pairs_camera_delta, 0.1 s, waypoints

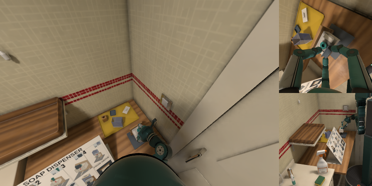R 11 274 655, -31 28 91, 44 89 -12, 32, tips 0 -20 150, 23 13 152, -22 13 152. Base. Camera 818, 0 -70 -71

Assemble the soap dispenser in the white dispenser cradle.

position x=+0 y=+2 z=+3 rotation rx=+0.2 ry=+0.1 rz=+0.6 grip=-15 index index_x=-7 index_y=-4 index_z=-2 middle middle_x=+7 middle_y=-4 middle_z=-3 | base forward=+0 left=+0 turn_left=+0.0
